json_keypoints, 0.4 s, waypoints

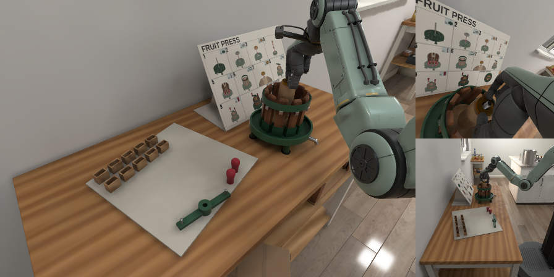R 579 -392 203, 3 2 -100, 65 -76 0, 20, tips 22 29 129, 23 83 130, 8 54 76, -13 52 67. Base. Camera 231 245 518, 60 -51 -61, -66 -75 -1
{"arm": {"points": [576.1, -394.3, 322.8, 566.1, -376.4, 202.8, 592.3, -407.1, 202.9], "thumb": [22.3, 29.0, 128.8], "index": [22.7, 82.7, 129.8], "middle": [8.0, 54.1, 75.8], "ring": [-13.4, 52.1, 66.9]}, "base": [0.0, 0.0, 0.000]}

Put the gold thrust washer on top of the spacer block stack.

{"arm": {"points": [576.1, -394.5, 322.9, 565.5, -375.8, 202.9, 593.1, -408.2, 203.0], "thumb": [22.5, 26.8, 129.0], "index": [22.6, 84.2, 130.1], "middle": [8.0, 54.2, 75.8], "ring": [-13.3, 52.1, 66.9]}, "base": [-0.1, 0.0, 0.000]}
